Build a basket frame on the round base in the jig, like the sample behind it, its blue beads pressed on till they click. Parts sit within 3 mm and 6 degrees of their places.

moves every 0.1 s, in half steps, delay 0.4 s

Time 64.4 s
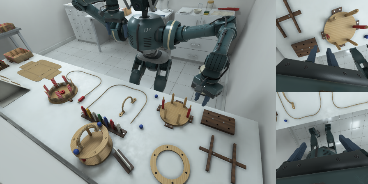C544 R462581459500600501412500547110e403540504 L563626355499600500449499586032e600565420

B503500491
B508499476
B515497459
B520496445
B524495436
B525495432
B525495432
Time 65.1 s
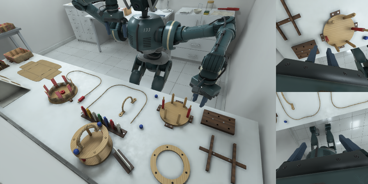C544 R460581459500600501413500550110e402540506 L558626352499600500451500587032e597565416

B523495437
B519496448
B513497463
B507499479
hold
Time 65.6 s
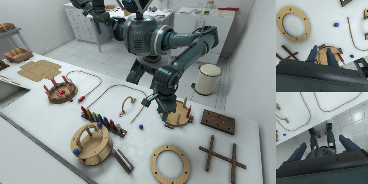C544 R440581463500600501427500568110e395540521 L511626336500600501472499596032e564565390

hold
hold
hold
hold
hold
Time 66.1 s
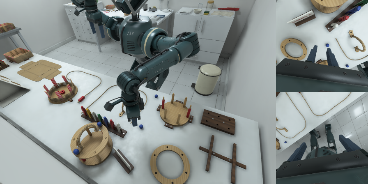C544 R430582467501600500436500577110e392540530 L485626333500600500484500599032e544565379

L514500494500502500514
L529502486500504500500
L550514476500506500500
L566528468500510500500
L574540463500510500500
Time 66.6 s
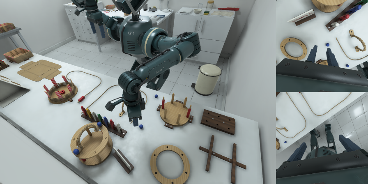C544 R431581467500600500435500576110e393540530 L487626332500600500485500599035e546566379

L577544462500510500500
L577546462499512499500
L575548464499512499500
L566552468499510499500
L554554474499508499500
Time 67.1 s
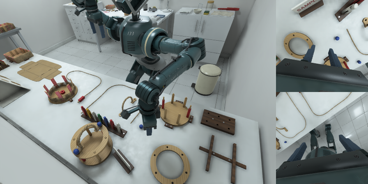C544 R431581467500600500435500576110e392540530 L502633325500600501491499600046e552571380

L535548483500506500500
L517538491500504500500
L503520497
hold
hold
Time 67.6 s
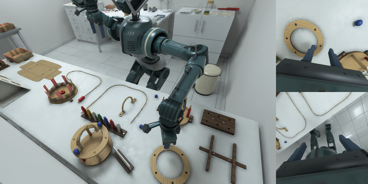C544 R431581467500600500435500576110e392540530 L520647317500600500501500600046e558580380

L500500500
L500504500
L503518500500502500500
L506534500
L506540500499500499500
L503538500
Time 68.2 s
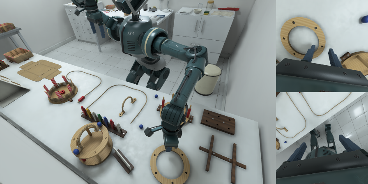C544 R431581467500600500435500576110e392540530 L520650316500600500502500600046e557581380

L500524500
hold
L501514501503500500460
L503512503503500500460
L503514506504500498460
